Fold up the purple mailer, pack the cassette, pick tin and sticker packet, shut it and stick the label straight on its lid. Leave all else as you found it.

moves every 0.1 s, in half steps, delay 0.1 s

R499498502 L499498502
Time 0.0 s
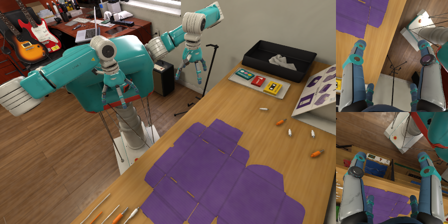C547 R442614384500600501592500539126t500427623i572500623m500572623r428500623e384574342 L522608410500600501408500460126t500573623i573500623m500427623r427500623e552569474

B500500502
B499500507
B498500516
B497500525
B496501532
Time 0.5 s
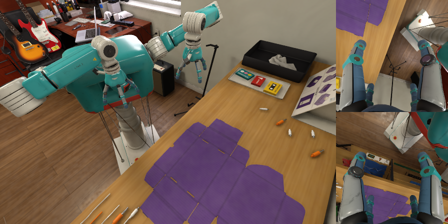C547 R444614385500600501591500542126t500427623i572500623m500572623r428500623e386574342 L522608413500600501409500458126t500573623i573500623m500427623r427500623e551569477

B495502539
B494503546
R502498501 L501498502 B493504553
B492505560
B492507567
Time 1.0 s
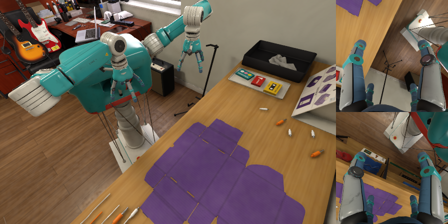C547 R450614393499600501584500555126t500427623i572500623m500572623r428500623e398574341 L523608433499600500417500445126t500573623i573500623m500427623r427500623e543569498

B491508575
B490510580
B489512585
L499498502 B488514589
R502498501 B487516594
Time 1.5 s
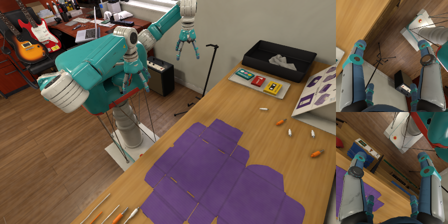C547 R459614405499600500568500573126t500427623i572500623m500572623r428500623e420574343 L520608462499600500433500426126t500573623i573500623m500427623r427500623e524570529

B487518599
B487520603
B488523606
B489525607
R499498502500498500500 L499498502500498500500 B490527607
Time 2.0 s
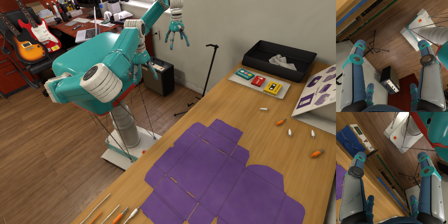C547 R464614423499600500544500590126t500427623i572500623m500572623r428500623e445574352 L507608495499600500456500410126t500573623i573500623m500427623r427500623e491570560

B491529607
L500496500 B493531606
B495533603
B496534594
B497537580
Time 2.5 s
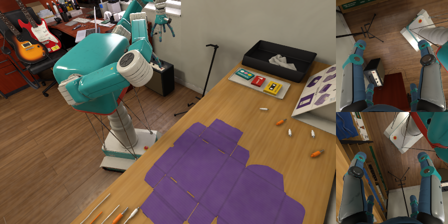C547 R465614444499600500514500599126t500427623i572500623m500572623r428500623e468574370 L484607525499600500487500401126t500573623i573500623m500427623r427500623e449570582

B497540568
B497541563
B497543556
R501498498500502500500 L501498498500502500500 B497544550
B498546541
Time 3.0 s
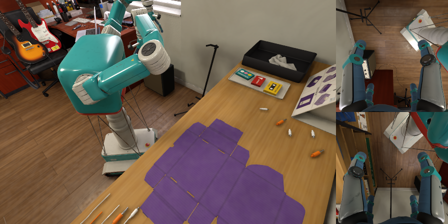C547 R464614457499600500492500600126t500427623i572500623m500572623r428500623e484574387 L465607540499600500508500400126t500573623i573500623m500427623r427500623e417570589

B498547532
L502498501 B499549520
B499550512
hold
B502551492
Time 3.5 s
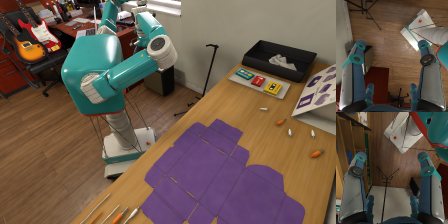C547 R464614462499600500484500599126t500427623i572500623m500572623r428500623e491574396 L457608546499600500517500401126t500573623i573500623m500427623r427500623e402570589

B507551483
R500498500 L500498500 B513551461
B518550443
R499498496 L501498496 B522549430
L502498499 B526546421
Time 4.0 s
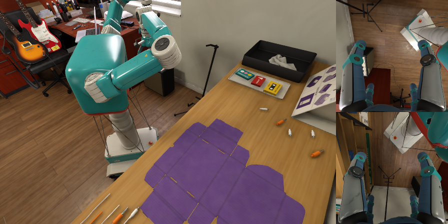C547 R471614461499600500487500599126t500427623i572500623m500572623r428500623e495574395 L467607544500600500513500401126t500573623i573500623m500427623r427500623e410570590

B529544412
R502498499 L502498499 B533541404
R501498498 L501498498 B536538399
B539535394
R501498498500502500500 B541531390
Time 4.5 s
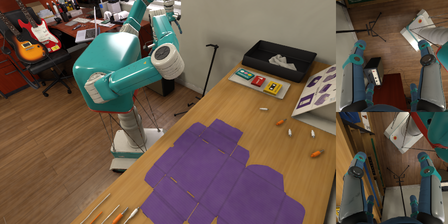C547 R487614447499600500510500599126t500427623i572500623m500572623r428500623e496574378 L503608529499600500491500400126t500573623i573500623m500427623r427500623e456569587

L501498498 B543528389
B543525391
B544521392
B543518394
B542515397
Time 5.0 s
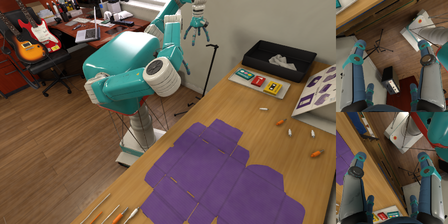C547 R503614424499600500540500592126t500427623i572500623m500572623r428500623e491573356 L542608498499600500462500408126t500573623i573500623m500427623r427500623e514569567

B540512403
R498498499 B537509410
L498498499 B534506417
B530504425
B526503436
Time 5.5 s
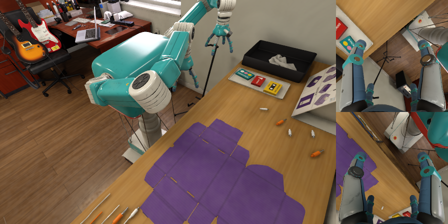C547 R511614403499600500561500580126t500427623i572500623m500572623r428500623e483573339 L567608465499600500441500419126t500573623i573500623m500427623r427500623e557569538

B520501452
R499498502500498500500 L497496503 B513499467
L496496505 B507498483
hold
L498496506
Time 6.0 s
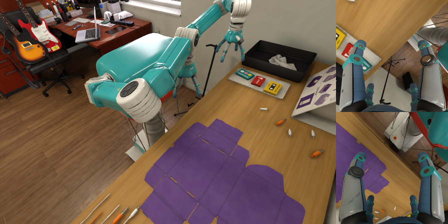C547 R513614392499600501569500572126t500427623i572500623m500572623r428500623e476574331 L575608448499600500432500427126t500573623i573500623m500427623r427500623e577569519

hold
hold
hold
L498498501
hold
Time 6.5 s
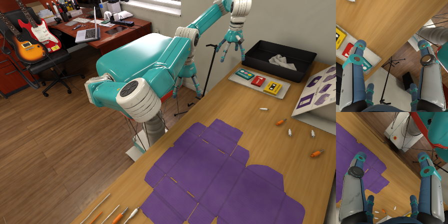C547 R513614392499600501569500572126t500427623i572500623m500572623r428500623e476574331 L575607448499600500432500427126t500573623i573500623m500427623r427500623e577569519

hold
R490510484498496499500t500502500i498500500m500498500r502500500 L488514465500476500500 B500500500
R483524468497492497500t500511500i489500500m500489500r511500500 L477530430500452500500
R480530456497490497500t500512500i488500500m500488500r512500500 L472536412500444500500
R481528459497490497500t500510499i489500499m500489499r511500499 L472536414499442502500
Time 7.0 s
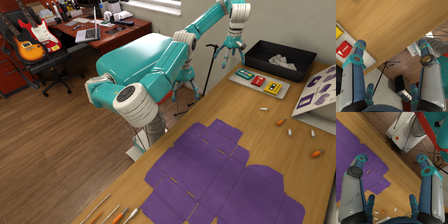C547 R511618388501600499566500575119t500434624i566500624m500566624r434500624e474576328 L572612438500600501450500414126t500573623i573500623m500427623r427500623e579567512

R480526463495490496500t500507499i490500499m500490499r510500499 L473536417499442502500e512470412
R480528463495490496500t500506500i489500500m500489500r511500500 L471536416498442499500
R481528461497492497500t500505500i488500500m500488500r512500500 L472534414498442499500
R480528463497492497500t500506500i495500500m500495500r505500500 L471536416499442502500
R480528463495490496500t500507500i495500500m500495500r505500500 L473536417499442502500
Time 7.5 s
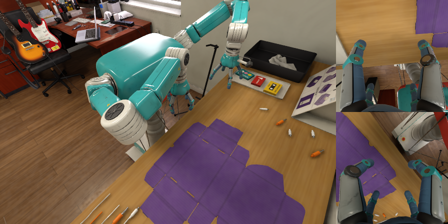C547 R506626377504600496559501580091t500445623i549500623m500549623r451500623e466582319 L565622415499600500501500400126t500573623i573500623m500427623r427500623e583560487

R479528460495490496500t500508500i496500500m500496500r504500500 L471536416500442500500e485490404
R481528461497490497500t500500501i493500500m500493500r507500500 L473534417500442500500e479492404
R481528461497490497500t500513499i474500495m500474495r526500495 L473534417500442500500
R480526463495490496500t500502500i499500500m500499500r501500500 L473536417500442500500
R478528462494490498500t500503499 L471536416500442500500
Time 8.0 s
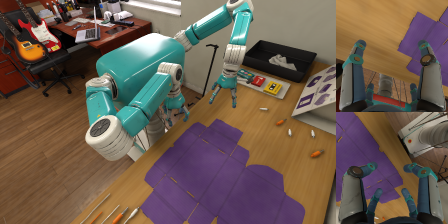C547 R501634366508599493551502586065t500456623i534500622m500534622r466500622e456588311 L559633392500600500553501415126t500573623i573500623m500427623r427500623e579558461

R478528462496492499500 L473536417500442500500
R482526463497492497500t500499500 L473536417500442500500
R488514478i503500500m500503500r497500500 L473536417500442500500
L473536417500442500500
L473536417500442500500
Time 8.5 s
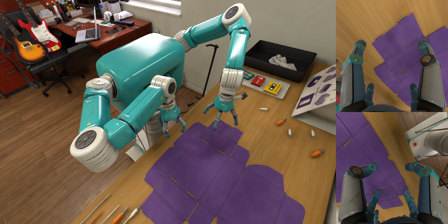C547 R497640357510599491546503589075t500455623i544500623m500544623r456500623e445593306 L552643368500600500589500454126t500573623i573500623m500427623r427500623e569564436

L473536417500442500500
L473536417500444500500
L476534422500446500500
L485520452500466500500
hold
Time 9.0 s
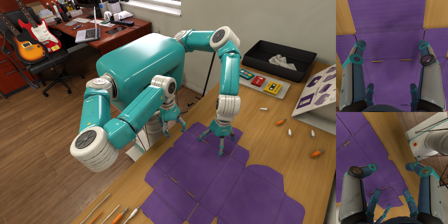C547 R497640358510599491546504589076t500455623i545500623m500545623r455500623e446593306 L545653346499600500600501503126t500573623i573500623m500427623r427500623e555577416

hold
L499496502
hold
hold
L499496502
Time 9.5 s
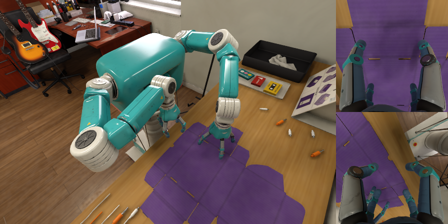C547 R497640358510599491546504589076t500455623i545500623m500545623r455500623e446593306 L545653346499600500600501505126t500573623i573500623m500427623r427500623e553579415

R498496501 L499494502
hold
R499496502
hold
hold
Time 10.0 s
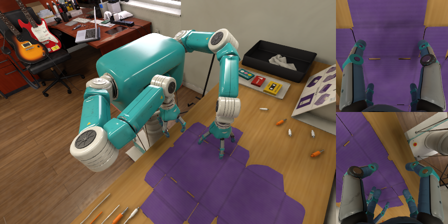C547 R497640358510599491546504589076t500455623i545500623m500545623r455500623e445593306 L545653346499600500600501505126t500573623i573500623m500427623r427500623e553579415

L507522496501498498500
L512546493
L508550494
L502538499
L498526501
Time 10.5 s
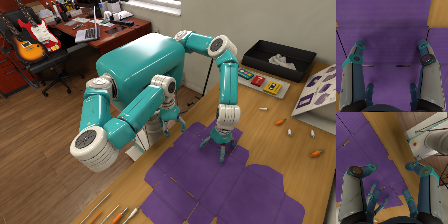C547 R497640358510599491546504589076t500455623i545500623m500545623r455500623e446593306 L547661344500600500600500506126t500573623i573500623m500427623r427500623e553584413

L500520506
L514518521
L530518540
L541518552501500504500
L542518555t500498501e545480537
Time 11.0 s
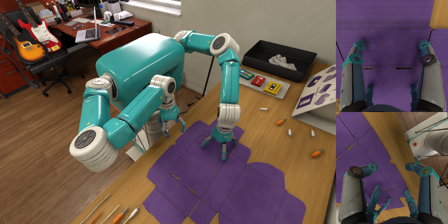C547 R496640358510599491546504589076t500455623i545500623m500545623r455500623e446593306 L551662349502600500600498505126t500574623i574500623m500426623r426500623e556583415

L542518555501502502500i499500501m500502501r502500501
L540518554i498500501
L542516555t500497501
L541516556501500504500m500503501r503500501
L541516556
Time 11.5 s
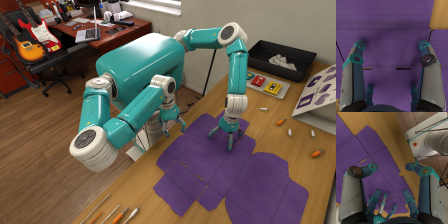C547 R496640358510599491546504589076t500455623i545500623m500545623r455500623e446593306 L561663361502600500600498504126t500574623i574500623m500426623r426500623e565577424

L542516555
L542516555t500497502i497500501
L539516551501500504500t500496502m500503502r503500502
L526516537m500504502r504500502
hold
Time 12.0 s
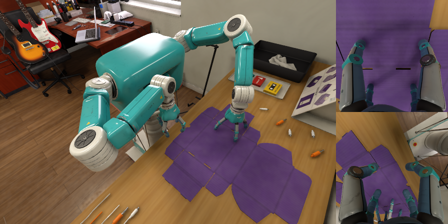C547 R496640358510599491546504589076t500455623i545500623m500545623r455500623e446593306 L570663372501600500600499504126t500574623i573500623m500426623r426500623e573573434

hold
hold
R522504525494506492500 L503498505501500502500
R542508548489514482500 L499482496m500504501r504500501
R551510559486516479500 L496478459t500496501i498500501r504500501
R548510561486518477500 L488482423t500500499i501500500m500499500r500500499
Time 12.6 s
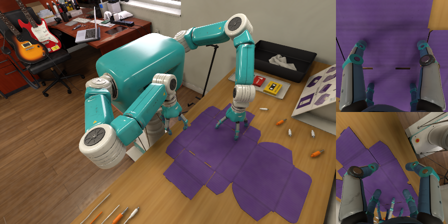C547 R501641363516598486550504586076t500455623i545500623m500545623r455500623e453593309 L571662372501600501600499503126t500571624i571500623m500429624r429500624e573572435

R547510558488518478500 L483492405t500502499m500497499r497500499
R550512557487516479500 L487498412500502500500t500503499
R550518555484514476500e578490566 L492512445
R549524551483512472500e570476573 L497526482t500501500
R552528549482510471500e566478579 L500530500
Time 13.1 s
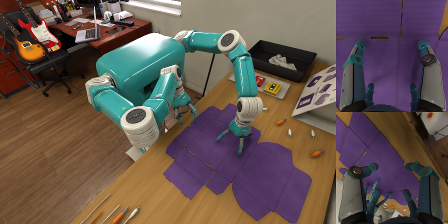C547 R515645377531590470564504577076t500455623i545500623m500545623r455500623e476591325 L568660352500600501600500502126t500572623i572500623m500428623r427500623e564584420

R547532544483508474500e559484581 L501526502
R532546524491506483500e540494560 L501526502
R515556505 Li499500500
R506548495 L501526504501500504500
R503532497
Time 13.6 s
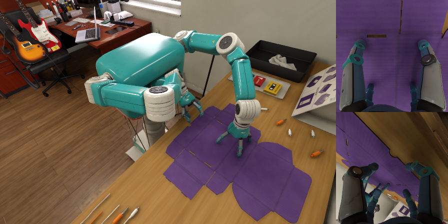C547 R525656386545578457569500572076t500455623i545500623m500545623r455500623e489589341 L568662352502600500600498503126t500573623i574500623m500427623r427500623e563585419

R503516497 Li498500501
Ri506500501
Ri509500502
Ri511500502 Lt500498501r501500500
R507504492i513500503 Li497500501
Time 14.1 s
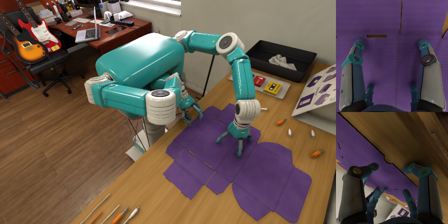C547 R525660386545579458569499572076t500455623i537500621m500545623r455500623e489591341 L568662352502600499600498502126t500574623i574500623m500427623r427500623e564585420

R513498483i514500503 L501530502m500501500
R520492475i515500503 L501536502t500497501
R523494473498500499500i514500502 L501540502i497500502r501500501
R519500479i512500501 L501544504i496500502m500502501
R518502481 L501546504
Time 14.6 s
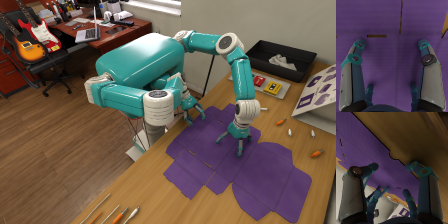C547 R527658383544579458569499572076t500455623i545500624m500545623r455500623e488590339 L568662352502600500600498503126t500574623i574500622m500426622r427500623e563586419

R518504481i509500500
R519506479 Lm500503502
R520508477i503500501 Li495500503
R520510477i500500501 Lt500496502
R519510479i496500502 Lr502500501
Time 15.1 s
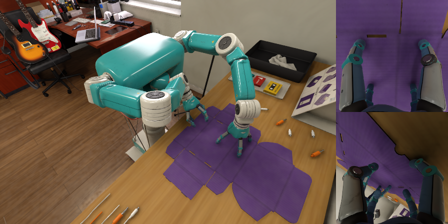C547 R530657381544580459568499573076t500455623i554500622m500545623r455500623e486590337 L568662352502600499600498503126t500574623i574500623m500426623r427500623e563586419

R517512480i492500503 L501546504i494500502
Ri489500503 Lm500503501
Ri486500504
Ri483500504 Lm500504501
Ri481500504 Lt500495502i493500503
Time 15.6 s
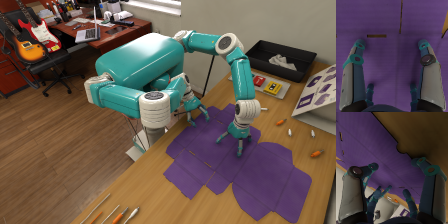C547 R531657380543581460568499573076t500455623i557500621m500545623r455500623e486590336 L568662352502600499600498503126t500574623i574500623m500426623r427500623e563586419

R514508481i479500503 Lm500504502
R514504481i477500503
R514500481i475500502 Li492500503
R514498481i472500501 Lm500505502
R514496481i470500499
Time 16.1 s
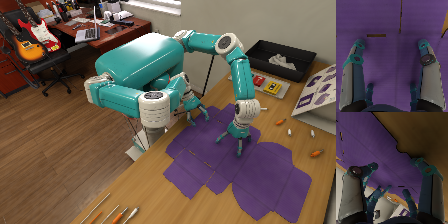C547 R531656380543581460568499573076t500455623i557500623m500545623r455500623e486589336 L568662352502600500600498503126t500573623i574500623m500426623r427500623e563586419

R513492483i467500498 Lt500494502i491500503
R513488483i464500497
R515484486i462500496 Lr503500501
R515482484i460500495
R515482484i458500493 Li490500503
